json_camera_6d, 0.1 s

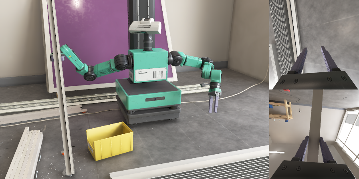R -415 -162 1319, 30 22 -93, 95 -11 28, 38. L 486 132 1525, -14 98 -15, -22 11 97, 50. Camera 791, -2 -95 -31
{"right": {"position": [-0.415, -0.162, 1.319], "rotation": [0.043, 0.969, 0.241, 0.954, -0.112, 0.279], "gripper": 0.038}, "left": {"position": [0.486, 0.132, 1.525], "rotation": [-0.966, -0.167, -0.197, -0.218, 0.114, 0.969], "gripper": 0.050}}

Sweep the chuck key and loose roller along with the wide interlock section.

{"right": {"position": [-0.429, -0.168, 1.351], "rotation": [0.050, 0.971, 0.233, 0.954, -0.115, 0.277], "gripper": 0.029}, "left": {"position": [0.486, 0.132, 1.525], "rotation": [-0.966, -0.169, -0.198, -0.219, 0.115, 0.969], "gripper": 0.050}}
